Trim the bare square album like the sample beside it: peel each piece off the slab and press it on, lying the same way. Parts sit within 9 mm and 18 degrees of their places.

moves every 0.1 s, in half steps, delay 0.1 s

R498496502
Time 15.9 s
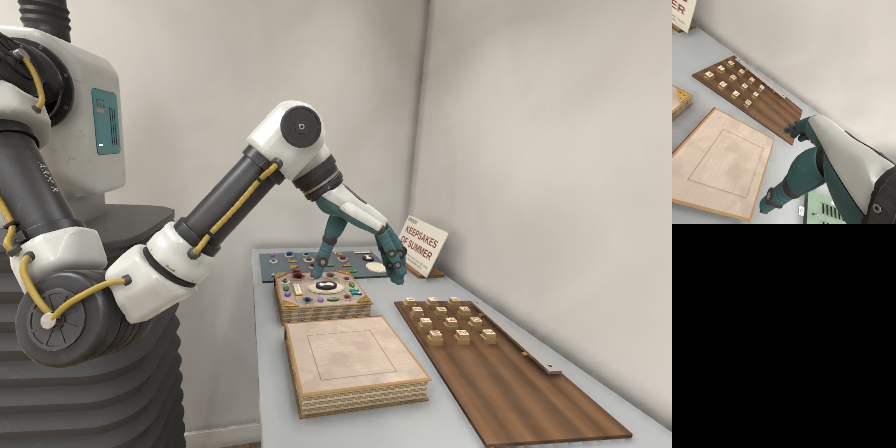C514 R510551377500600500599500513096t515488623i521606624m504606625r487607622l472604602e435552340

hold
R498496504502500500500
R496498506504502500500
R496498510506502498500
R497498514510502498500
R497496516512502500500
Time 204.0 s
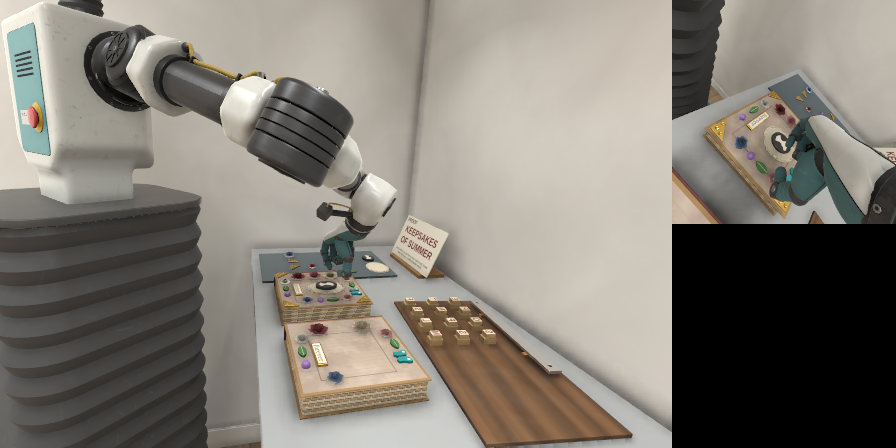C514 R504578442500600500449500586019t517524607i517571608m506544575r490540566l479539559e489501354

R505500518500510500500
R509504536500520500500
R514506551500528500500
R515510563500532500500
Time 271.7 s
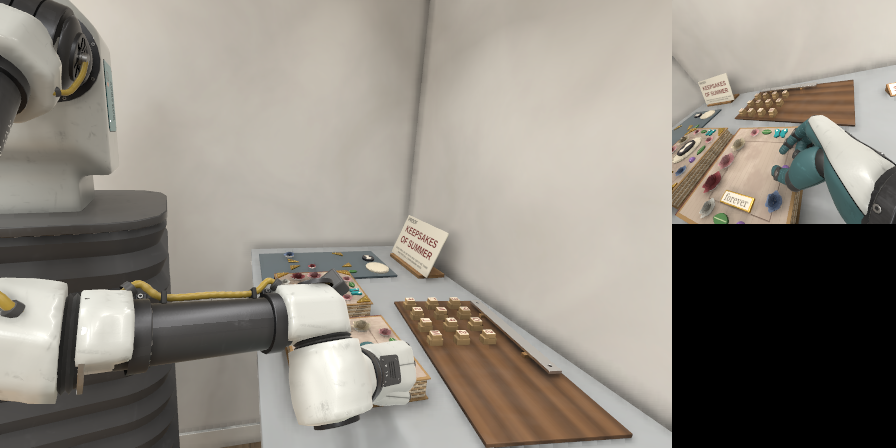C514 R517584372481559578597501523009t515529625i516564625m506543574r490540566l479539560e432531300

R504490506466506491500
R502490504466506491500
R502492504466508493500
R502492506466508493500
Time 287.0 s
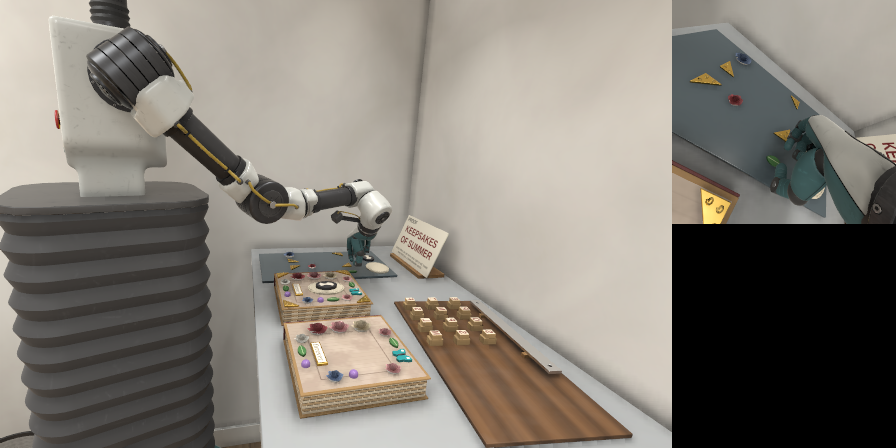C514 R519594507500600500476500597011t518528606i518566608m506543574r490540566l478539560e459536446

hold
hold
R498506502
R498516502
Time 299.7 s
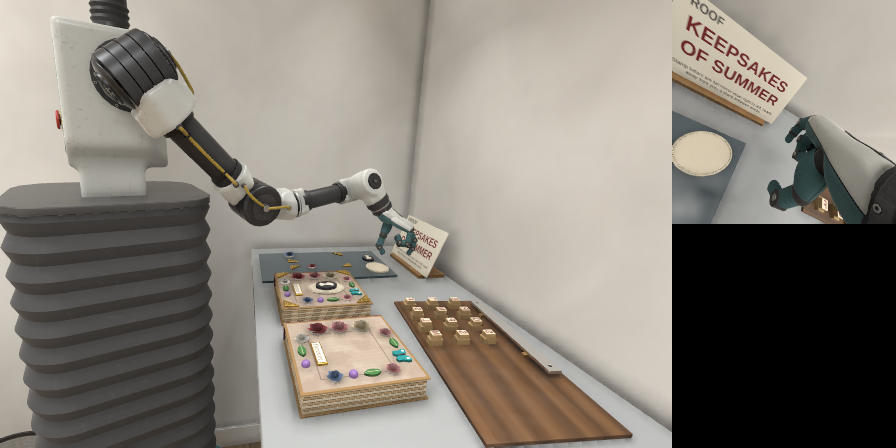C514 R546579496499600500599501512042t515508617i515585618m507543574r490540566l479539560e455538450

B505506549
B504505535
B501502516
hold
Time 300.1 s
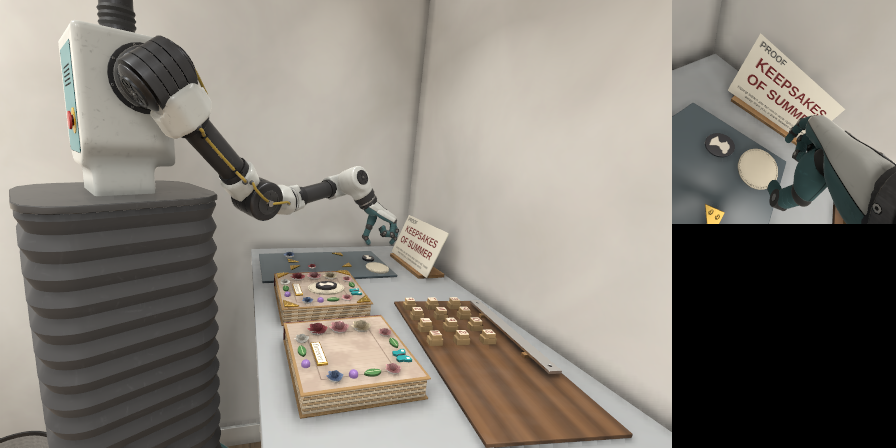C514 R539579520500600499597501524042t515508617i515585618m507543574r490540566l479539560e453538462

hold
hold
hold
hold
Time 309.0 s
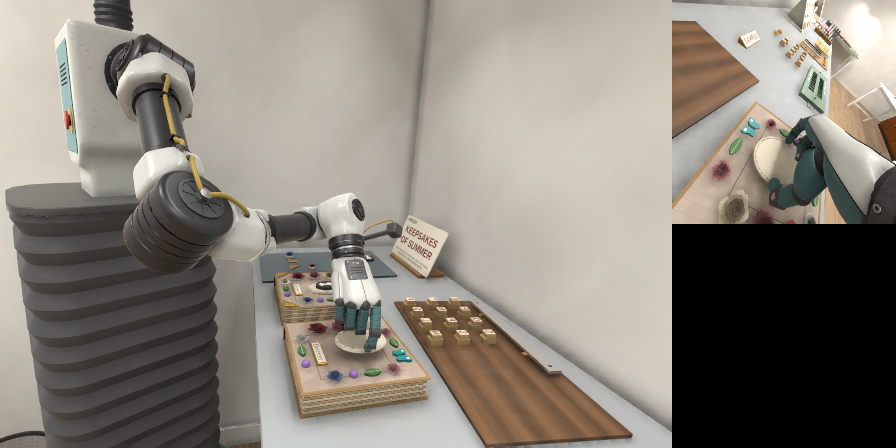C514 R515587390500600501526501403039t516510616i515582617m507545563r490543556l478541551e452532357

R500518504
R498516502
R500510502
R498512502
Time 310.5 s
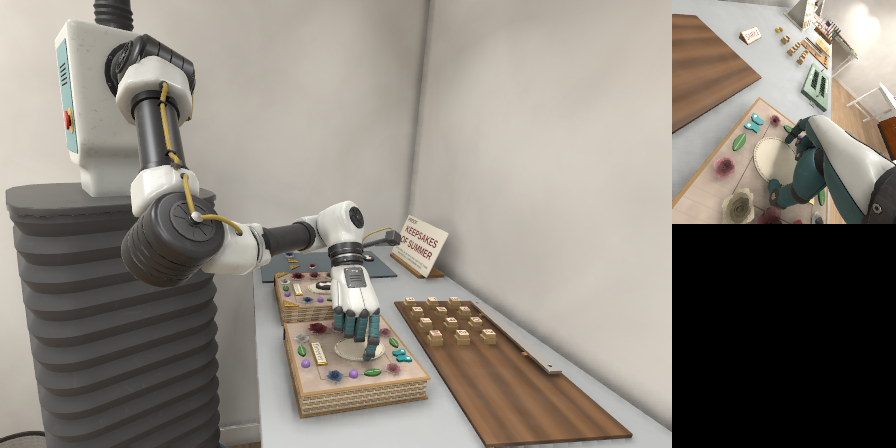C514 R515588390500600500526500403042t515508619i515586621m507545563r490543556l478541551e451534359

R525456519500486500500m500499506r500499504l501498505
R535466529500480500500t500498501m500500506r500497505l500499504
R544478538500474500500t500498501i500501500m500500506r500499506l500499503
R546488544500472500500t500500498i500497494m500499506r500499506l500500505
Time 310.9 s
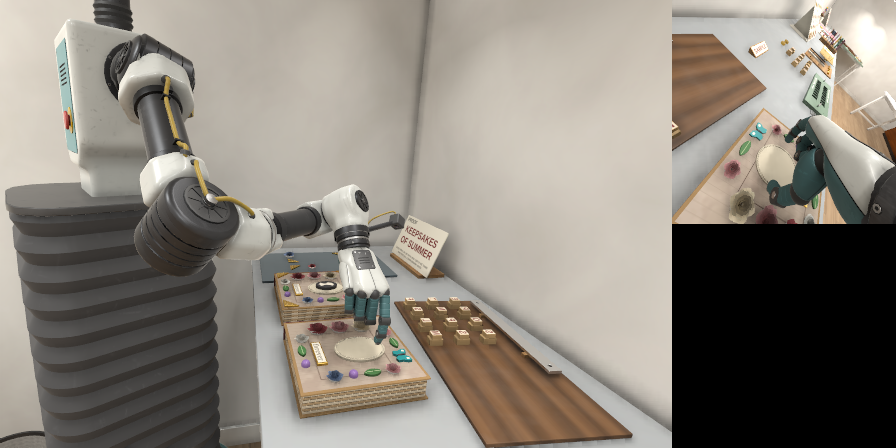C514 R521581394500600500536500407043t515507620i515587621m507544569r490540561l478540555e455534361

R548492550500470500500t500505491i501490486
R550492556500470500500t500505492i501495492
R551492564498468498500t500504492i501497492
R551494572500466498500t501504493i501499497
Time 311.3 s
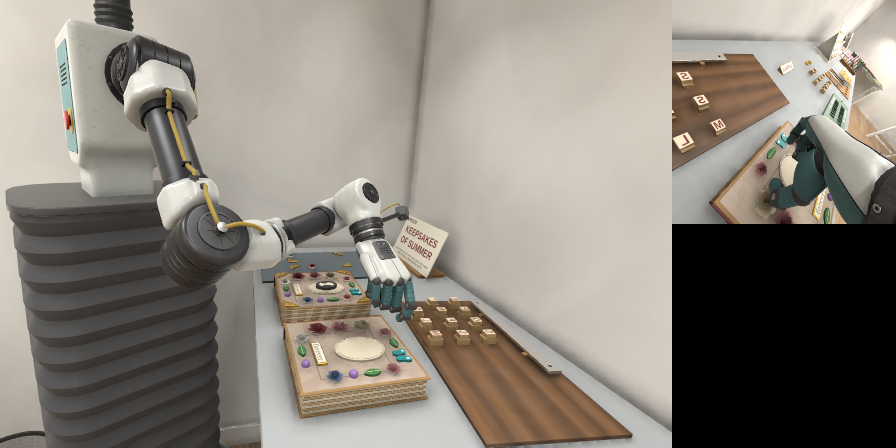C514 R530580403499600500552501415035t515511614i515579611m507543574r490540566l478539560e456542372

R551494582500464498500t500502499i500499500
R552492590500462498500t500508499i501493499m500500498r500500498l501500498
R552492604500458500500t500503499i500497499m500501500r500500499l501500500
R551492614500456500500t501508497i501493497m500500498r500500498l501500498
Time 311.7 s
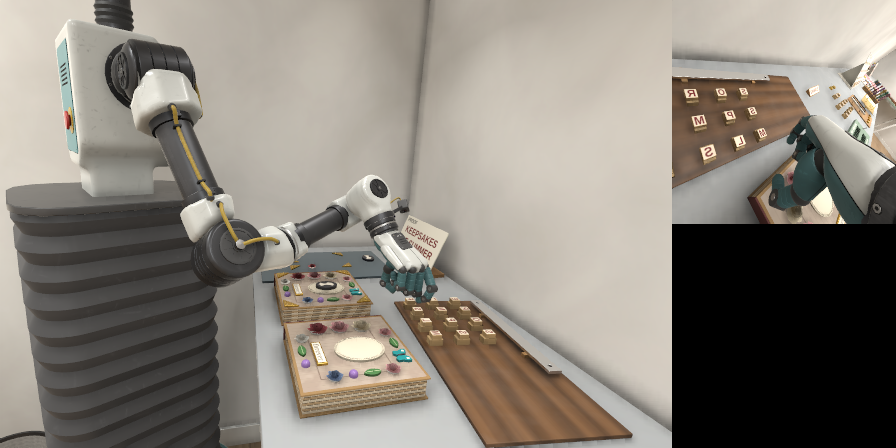C514 R540579419500600500572500430030t515515610i516577609m507543574r490540566l478540559e458550391

R547492620500456498500t501498498i500503500m500500501r500500501l500500501
R541492624500454498500
R535492627500454498500
R529494629500452500500
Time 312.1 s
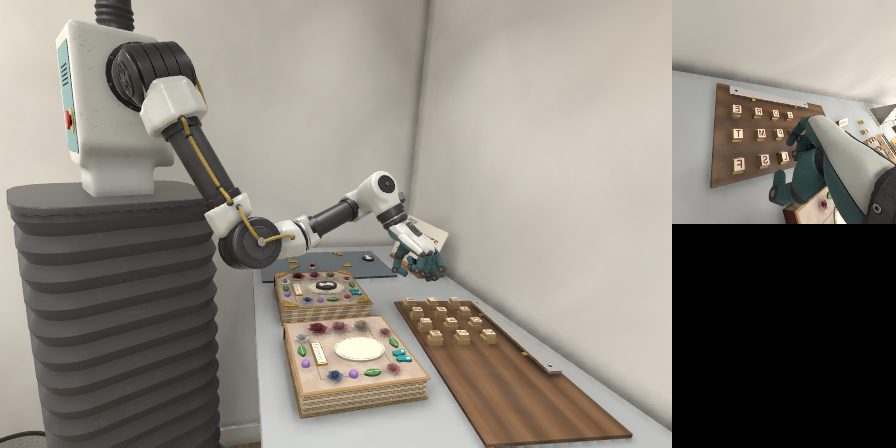C514 R550578442499600500589500455026t516518607i517576608m507543573r490540566l479539559e461552414

R521494629502452500500
R513494626502452498500
R507494626502452498500
R503494618502456500500
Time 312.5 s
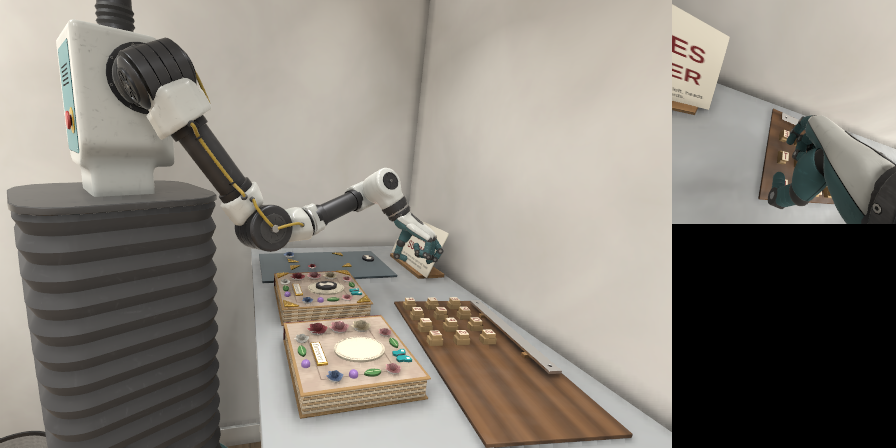C514 R556577472500600499600500492029t516516607i516577608m507543574r490540566l479539560e464547437

R498494590502466500500
R496496558502476500500
R495498526
hold
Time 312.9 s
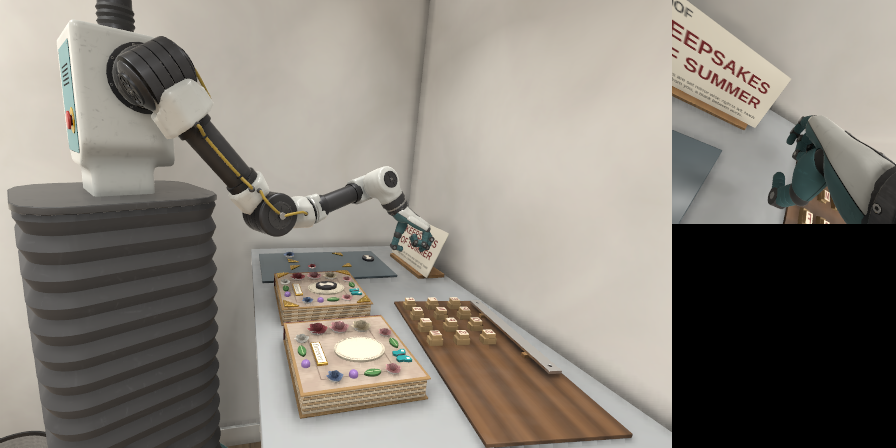C514 R556576488499600499599501513029t516516607i516577608m507543574r490540566l479539560e464543444

R496498500
R498496500500500498500
hold
hold
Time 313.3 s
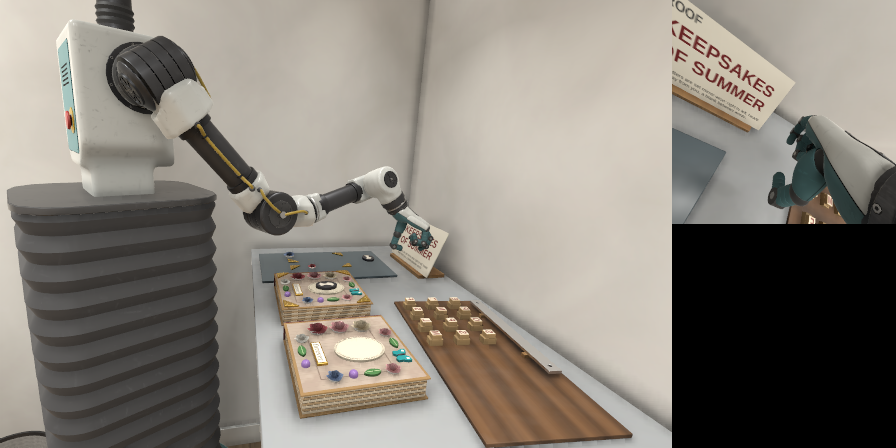C514 R556576489500600500599500514029t516516607i516577608m507543574r490540566l479539560e464543445

B500499504
B499497516
B498495533
B497492549
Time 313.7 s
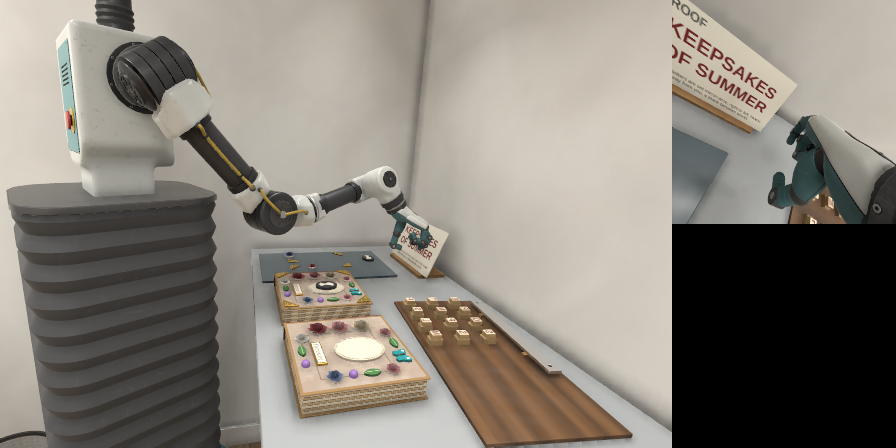C514 R555576493500600500599500517029t516516607i516577608m507543574r490540566l479539560e465543447

B497489561
B496488569
B496488571
B497488567
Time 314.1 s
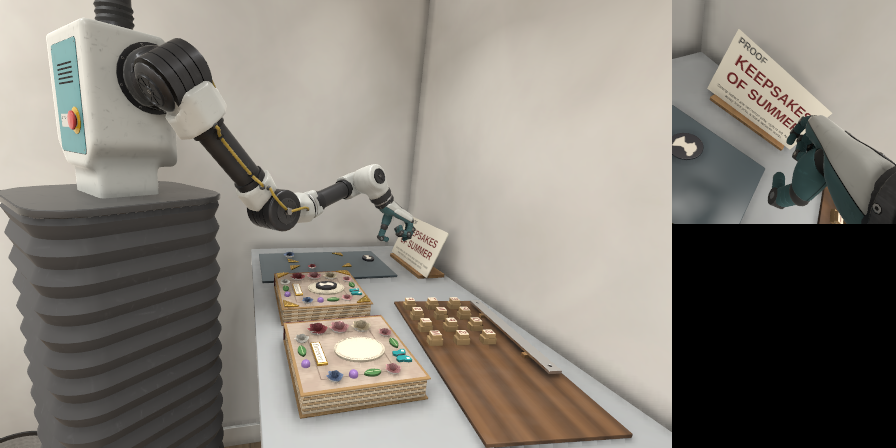C514 R548576514500600500595500532029t516516607i516577608m507543574r490540566l479539560e466543454

R494496500 B497489561
B497491549
B498495533
B500498515
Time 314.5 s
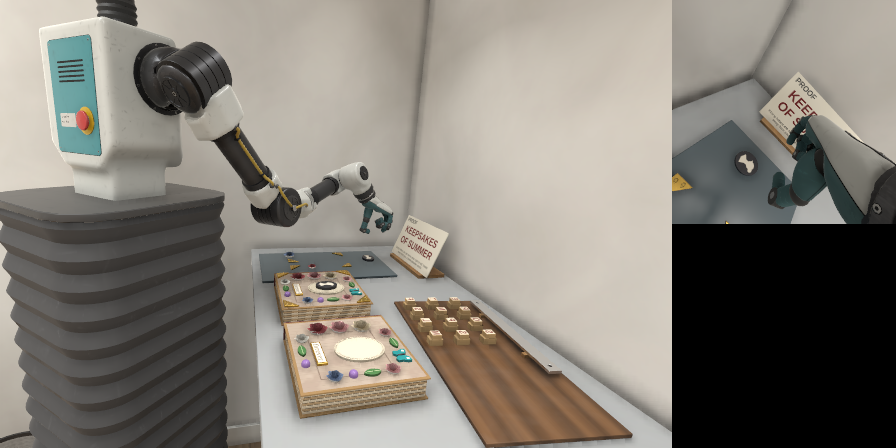C514 R536577537500600500588500548029t516516607i516577608m507543574r490540566l479539560e465543463

hold
hold
hold
hold
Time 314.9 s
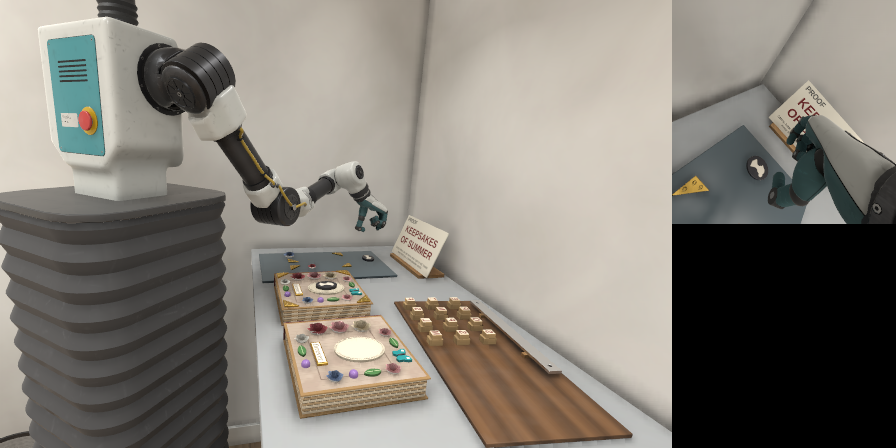C514 R533576540500600500586500550029t516516607i516577608m507543574r490540566l479539560e464543465

R498516498
R498538498
R496566498
R496576498
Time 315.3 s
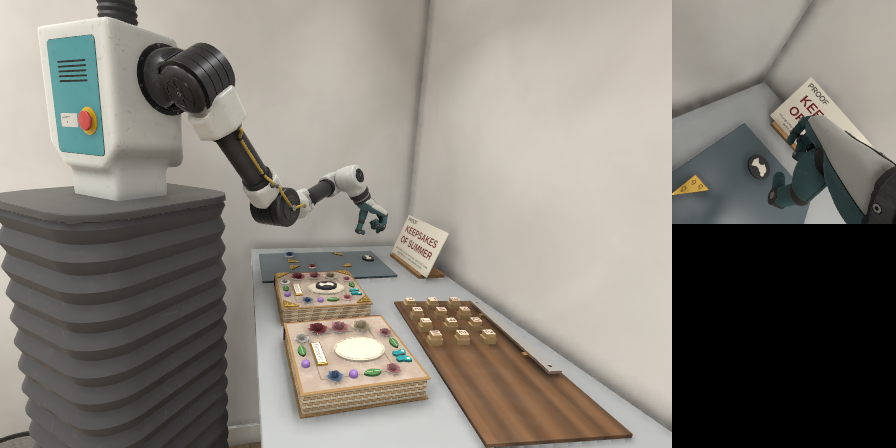C514 R533580540500600500586500550029t516516607i516577608m507543574r490540566l479539560e464544464

R496566498
R496542498502498500500
R498518498
hold
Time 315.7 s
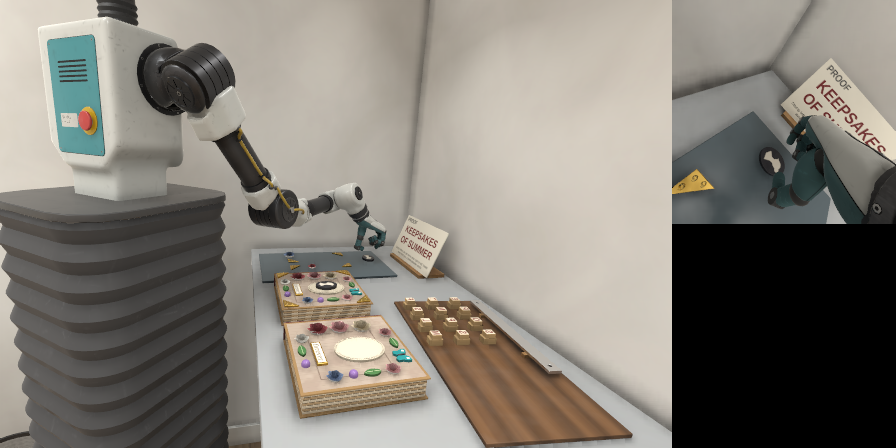C514 R533594540500600500586500551029t516516607i516577608m507543574r490540566l479539560e463545463

hold
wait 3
R496494498
hold
hold
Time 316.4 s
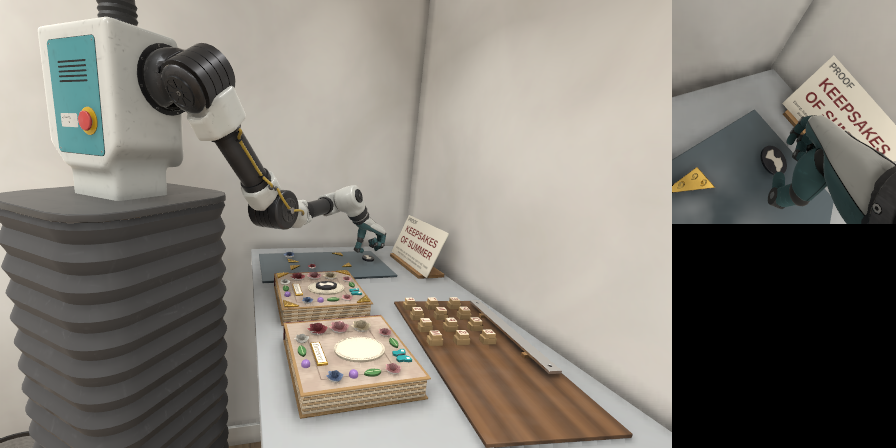C514 R533595539500600500586500551029t516516607i516577608m507543574r490540566l479539560e463545463

R496496498
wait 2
R498506500500502500500
R498518502
R498526502500502500500
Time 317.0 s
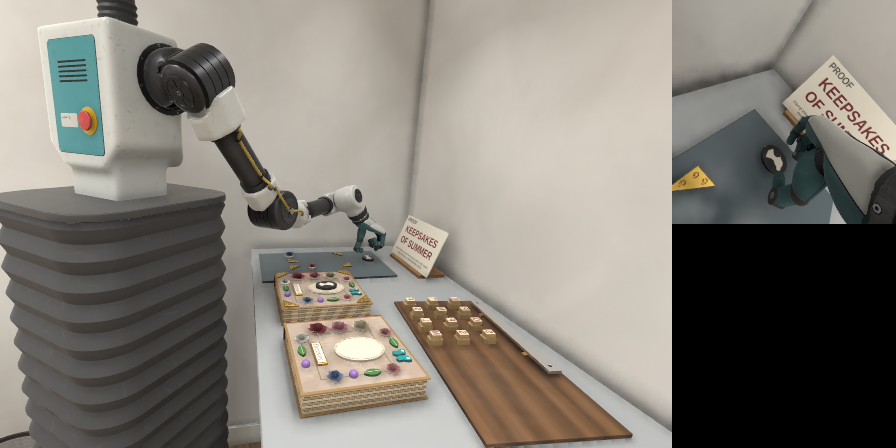C514 R533595539500600500586500551029t516516607i516577608m507543574r490540566l479539560e463545463

R498524502
R498520500
R498512500
hold
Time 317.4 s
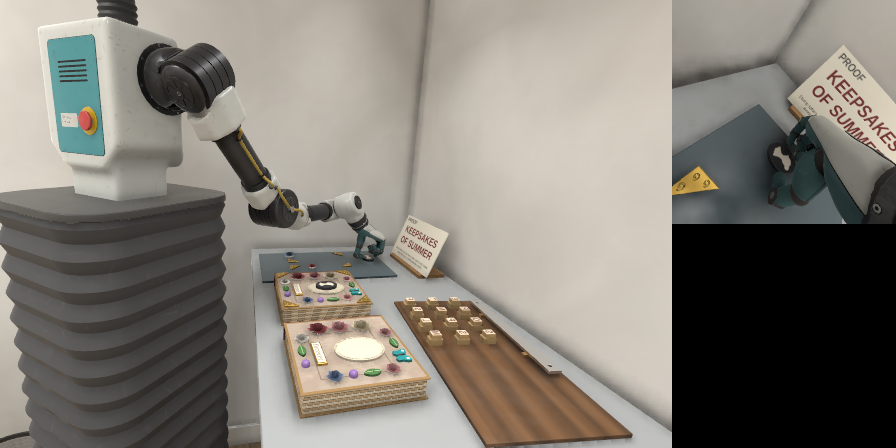C514 R533601540500600500587500550029t516516607i516577608m507543574r490540566l479539560e463544464

hold
hold
Rt500506499i500495499
hold
Ri500495500
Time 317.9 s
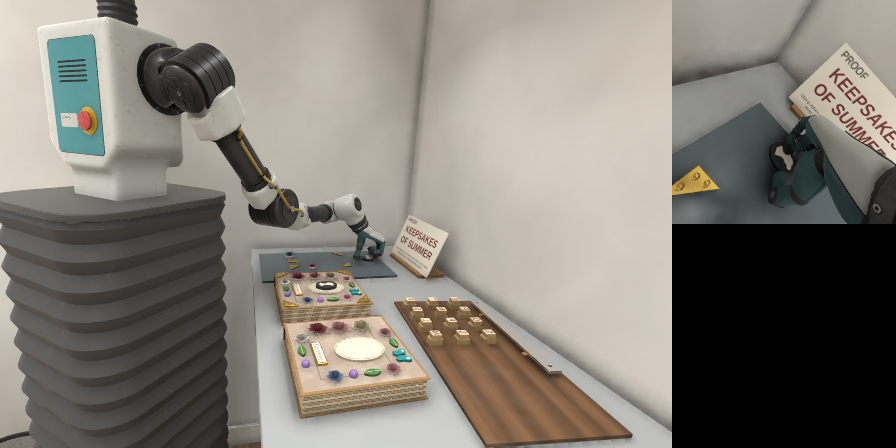C514 R533602540500600500587500550025t516519607i516575608m507543574r490540566l479539560e463544464

Rt500498500i500500501
Rt500501499i500497499r500500499l500500499
Rt500505499i501494498m500500497r500500497l500500497
Rt500508498i501491497l501500497
Rm500500497r500500497
Rt501509498i502491497m500500497r500500497l501501498
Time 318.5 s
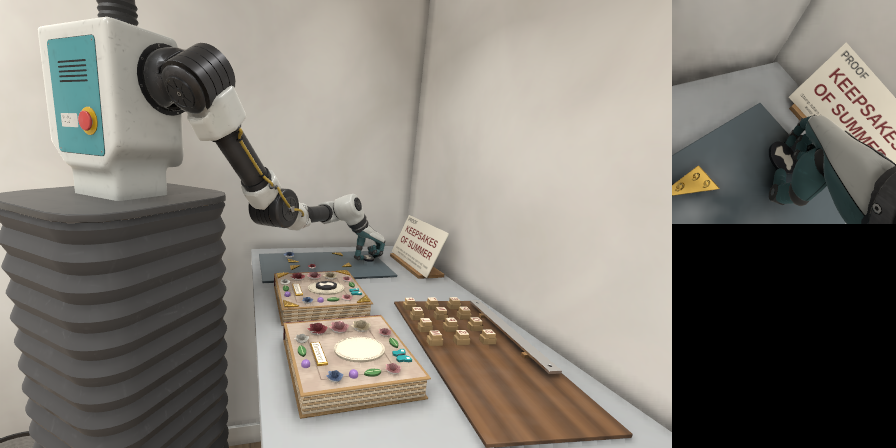C514 R533601540500600500587500550022t516521606i517572607m507543571r490540564l479540557e463544464

Rm500500497l501500498
Rm500500497r500500497l500500498
Ri501491498m500500497r500500497l500500498
hold
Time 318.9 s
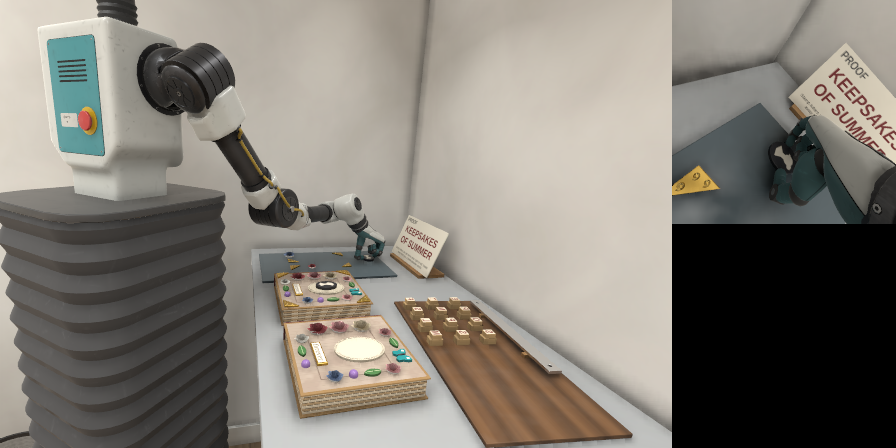C514 R533601540500600500587500550021t516521607i517571607m507543568r490540561l479540555e463544464

Rm500500497r500501497l500501498
R498494498
R498492498
R498486498m500501498r500501499l500501498
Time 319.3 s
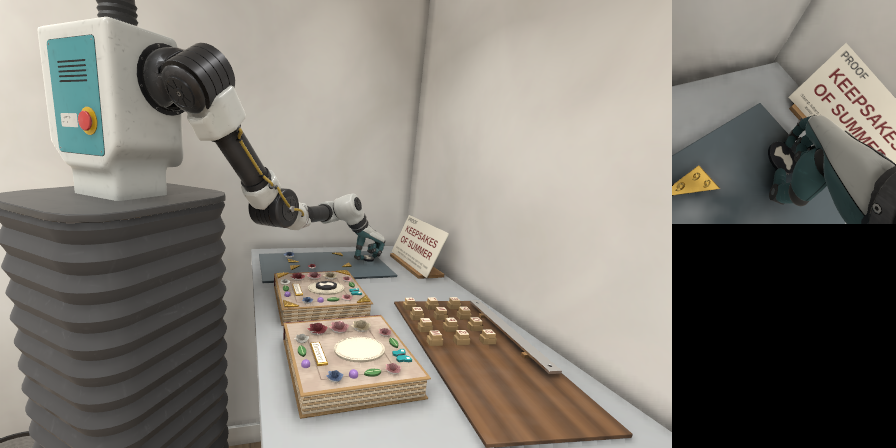C514 R533601540500600500587500550021t516521607i517571608m507544565r490541558l478541552e463544464

R498480498
R496464498
R498452498t501509497m500501499r500501499
R502446492500494500500
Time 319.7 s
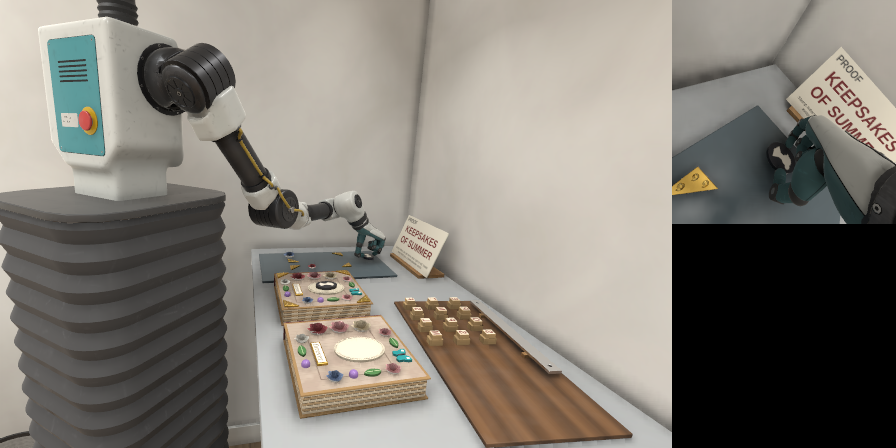C514 R533597540500600500587500550022t517521607i517571608m507545563r490541557l478542551e463545463

R509448482500488500500
R521452463500478500500
R528456449500468500500
R528464437498462500500
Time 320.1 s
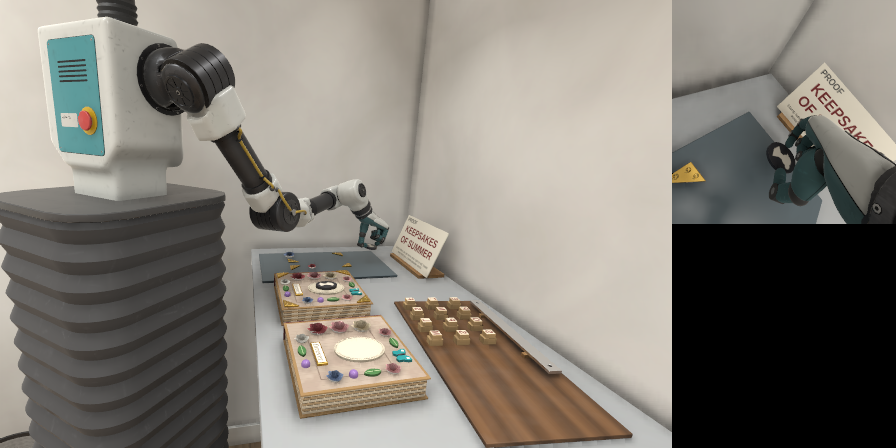C514 R536587535500600500581500559022t517521607i517571608m507545562r490542556l478542551e468547456

R525470435500460500500
R519478435500460500500
R515486433500460500500
R509490436500460500500
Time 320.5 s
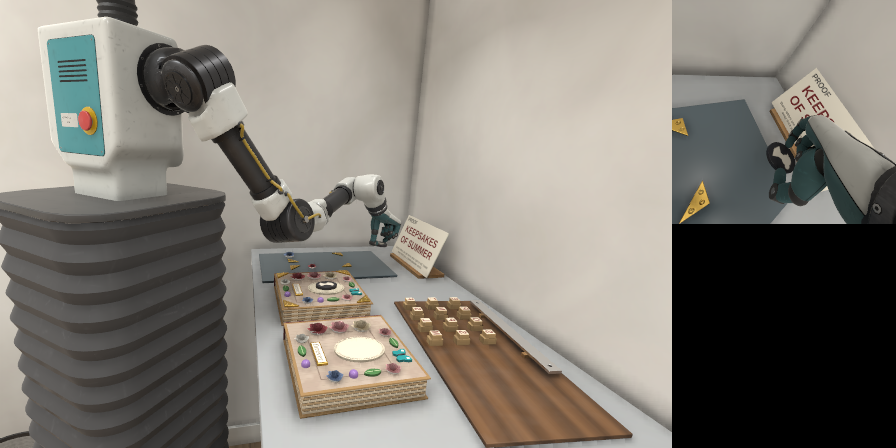C514 R541583523500600500564500577022t517521607i517571608m507545562r490542556l478542551e475548444

R505492434500460500500
R501492434500462502500
R499492434500462502500
R495492436500462502500
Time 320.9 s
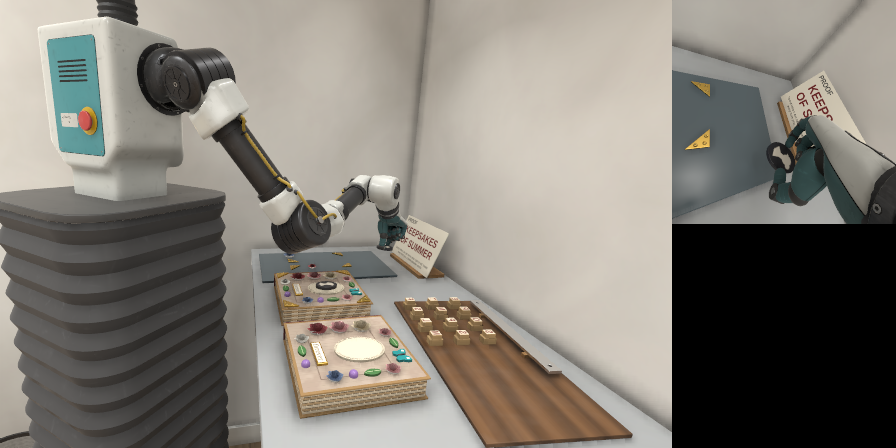C514 R543582508500600500537500593022t517521607i517571608m507545562r490542556l478542551e487545422

R491492436500462500500
R487492436500462500500
R486492439500460502500
R482492439500462502500
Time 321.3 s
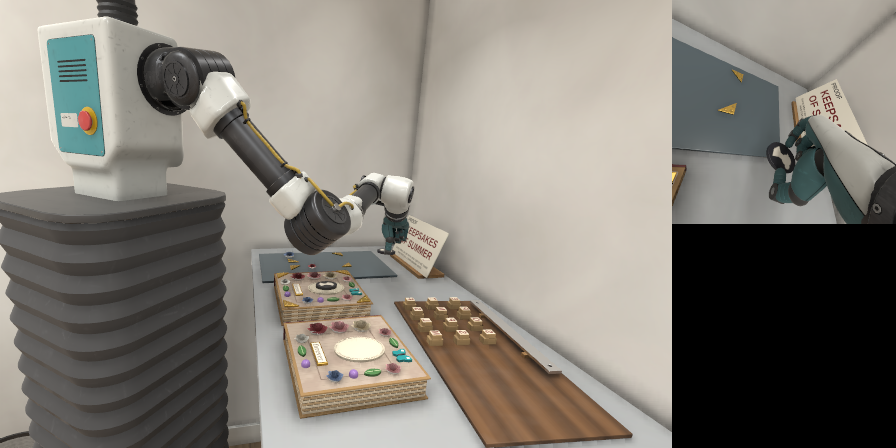C514 R541581495501600500511500599022t517521607i517571608m507545562r490542556l478542551e495535404

R480492441500462502500
R478494441500462500500
R476494443500460500500
R472492445500460502500
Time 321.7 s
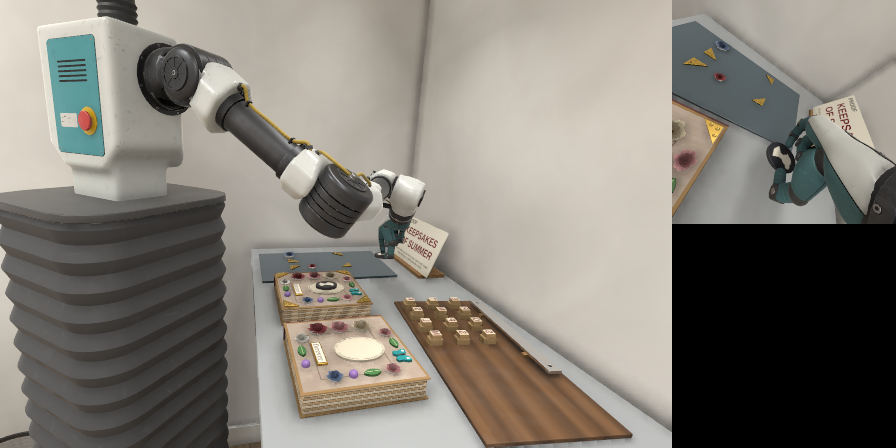C514 R538580485501600500487500599022t517521607i517571608m507545562r490542556l478542551e501525394

R472492447500460502500
R472492449500462502500
R472494453500464502500
R477494467500472502500
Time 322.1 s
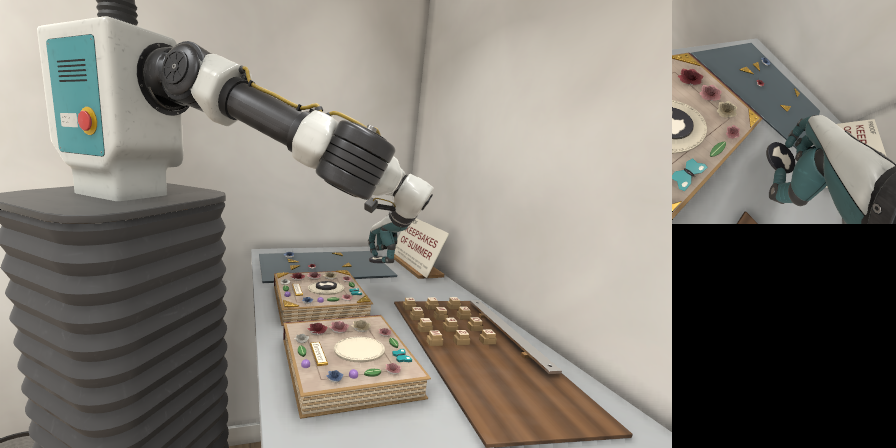C514 R533579474501600500460500592022t517522607i517571608m507545562r490542556l478542551e507507386

R483494479500482500500
R490496490
hold
hold
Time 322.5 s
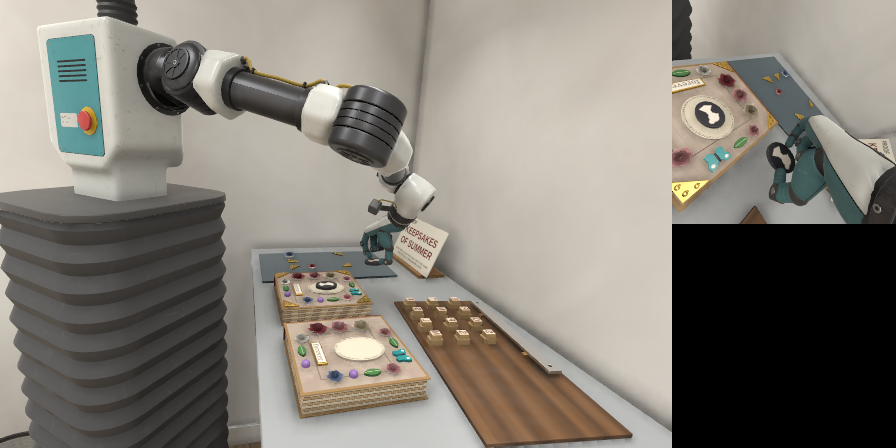C514 R530579469501600500447500585022t517522607i517571608m507545562r490542556l478542551e510497386

hold
R498496500
hold
B496500496
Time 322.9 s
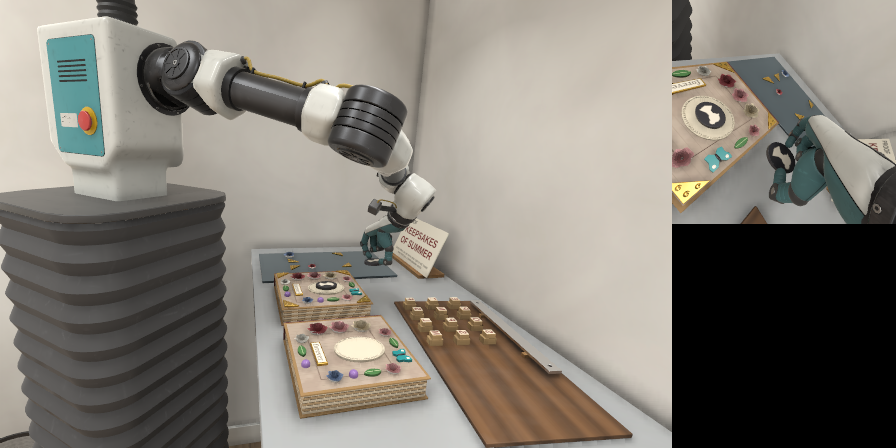C514 R530579469500600500447500585022t517522607i517571608m507545562r490542556l478542551e510497386

B485499484
B468498466
B454498451
B445498442
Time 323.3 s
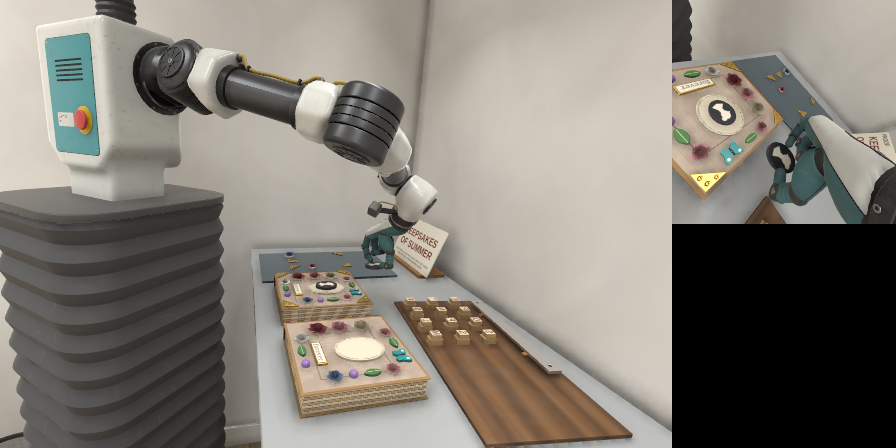C514 R530579459500600499451500587022t517522607i517571608m507545562r490542556l478542551e505496375

B443498440
B447498444
B459498455
B476499473
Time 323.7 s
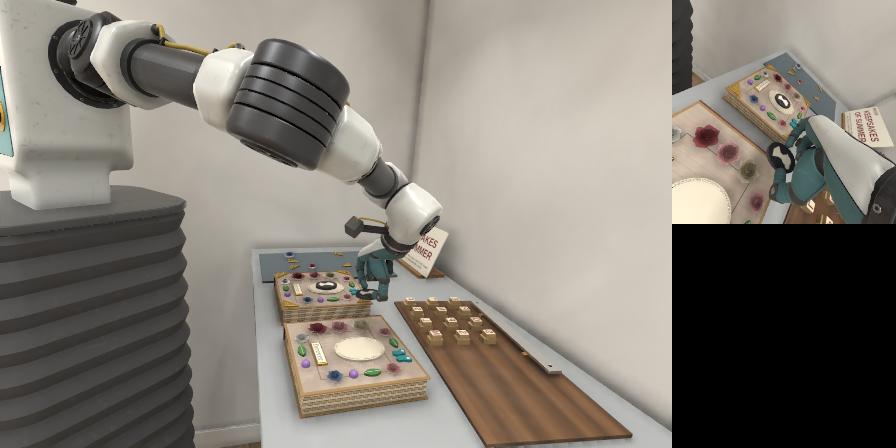C514 R518578408500600501468499595022t517522607i517571608m507545562r490542556l478542551e479497331

hold
hold
hold
hold
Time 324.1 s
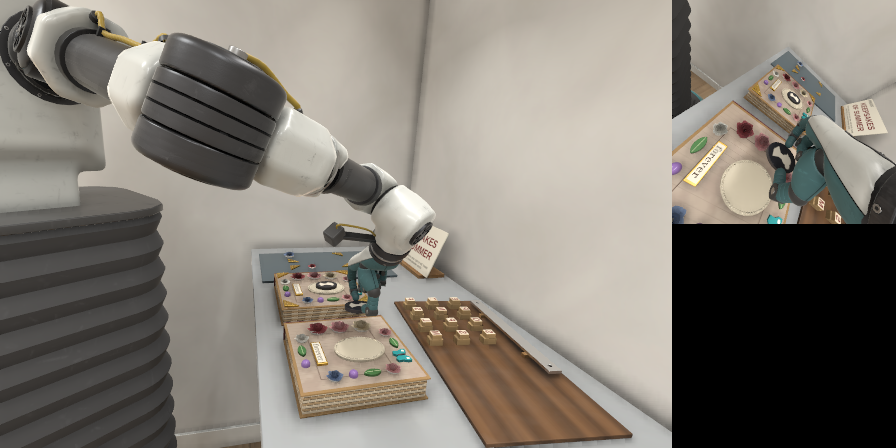C514 R517578403500600500471500596022t517522607i517571608m507545562r490542556l478542551e476499328

R494496492500498500500
hold
hold
hold
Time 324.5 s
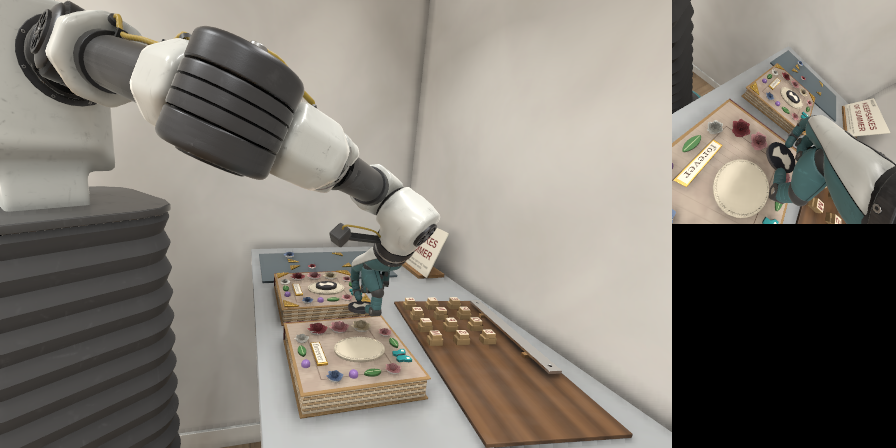C514 R517579403500600500470500595022t517522607i517571608m507545562r490542556l478542551e477497328

hold
hold
R498500496500496500500
R495504486500492500500
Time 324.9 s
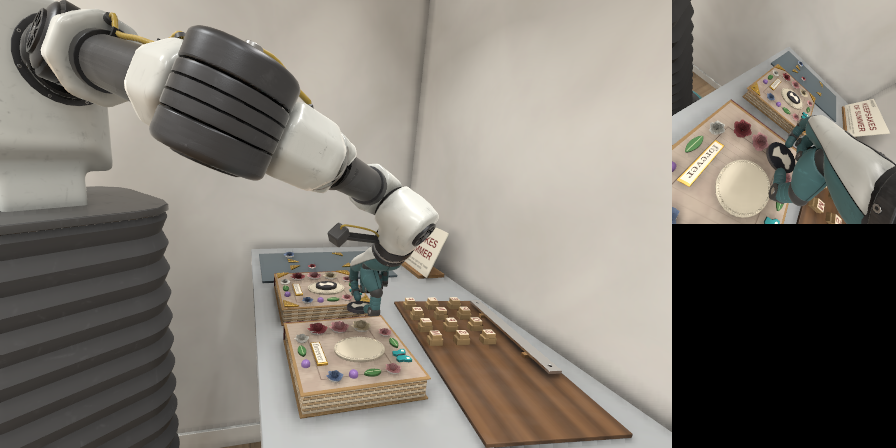C514 R517579402500600500470500595022t517522607i517571608m507545562r490542556l478542551e476497328

R495512472500484500500
R492520462500478500500
R492524456500474500500
R492524458498474500500
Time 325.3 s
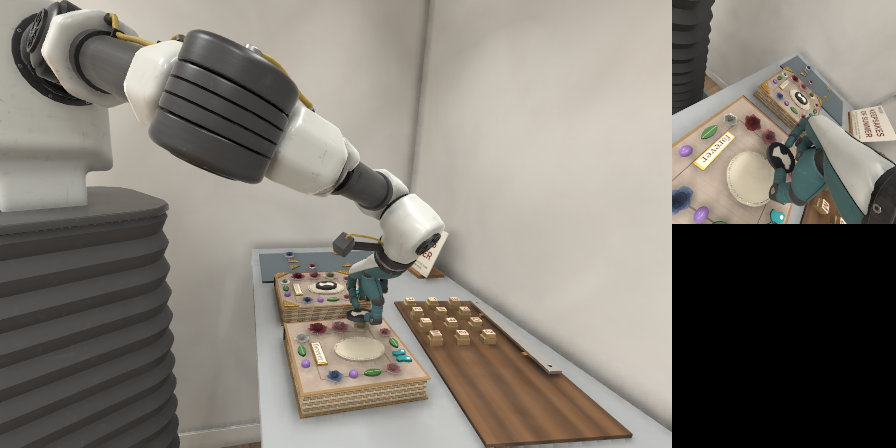C514 R516581398500600501461500592022t517522607i517571608m507545562r490542556l478542551e476498327

R495520470498482500500
R495514484498490500500
R496510496
R498506500
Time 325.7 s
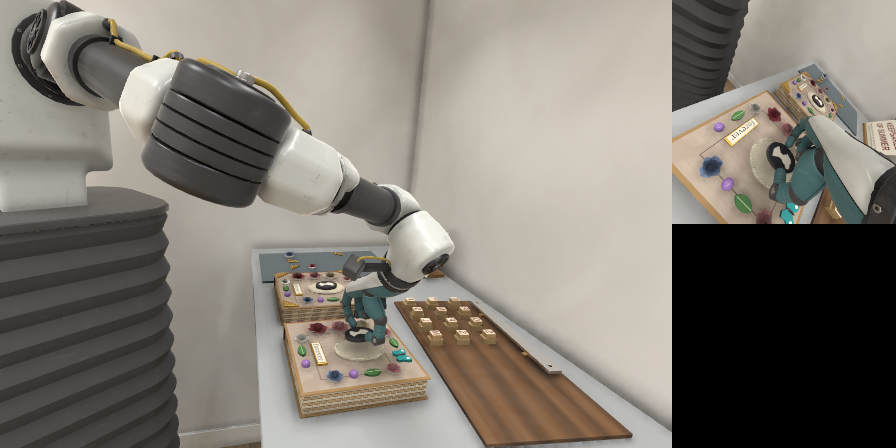C514 R515586391500600500449500586022t517522607i517571608m507545562r490542556l478542551e474503328

R498504500
R498502500
R498500502
hold
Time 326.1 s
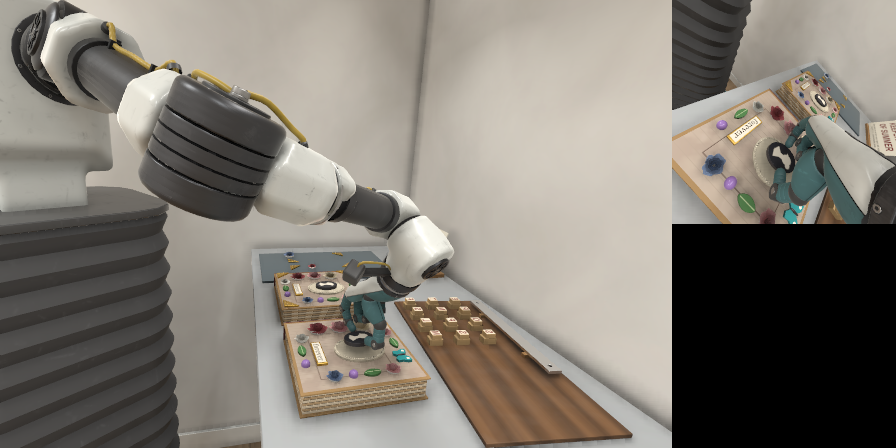C514 R515588391500600500449500586022t517522607i517571608m507545562r490542556l478542551e473506328

hold
hold
R500500500500512500500
R500504500500524498500
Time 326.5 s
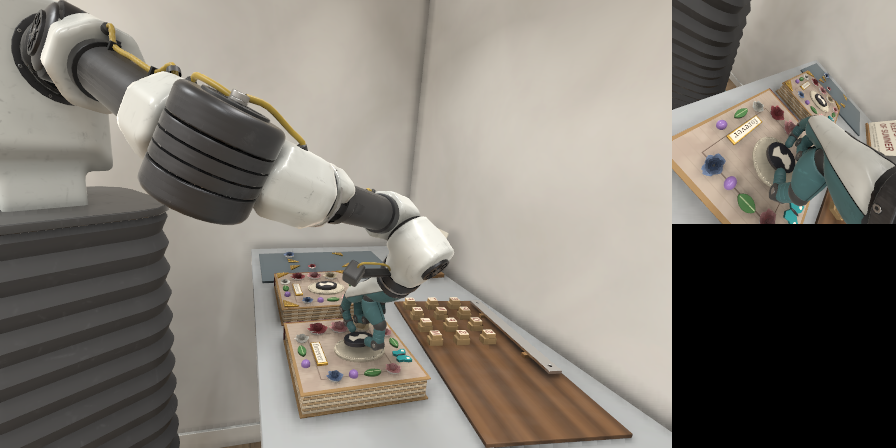C514 R515588391500600500449500586022t517522607i517571608m507545562r490542556l478542551e473507328

R500506498500530498500
R500506500502528500500
R500510500502520500500
R500514502
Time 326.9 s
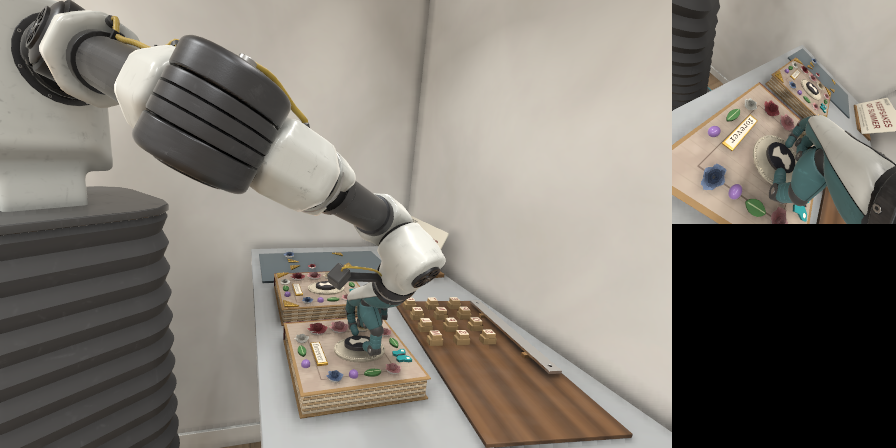C514 R516590390500600500467500594022t517522607i517571608m507545562r490542556l478542551e474500326

R498514502
R498512502
R498514500
R498516500
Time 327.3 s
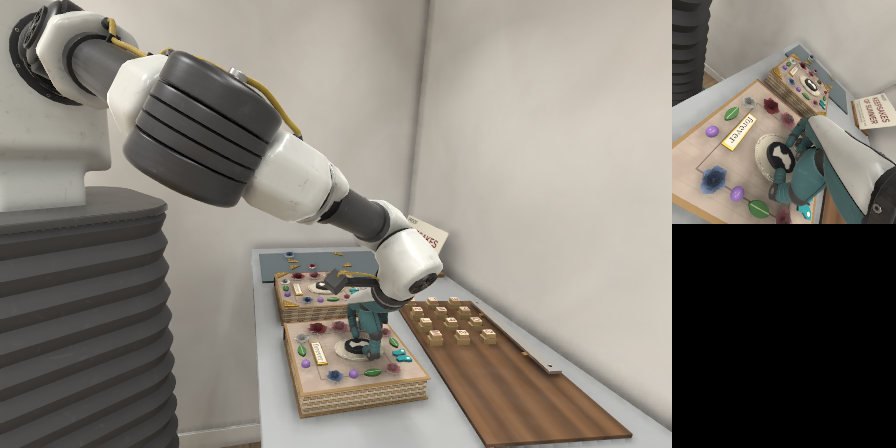C514 R516592391501600501469500595022t517521606i517571607m507545562r490542556l478542551e473503326

R498516500
hold
hold
R496510500t500504500i500495500
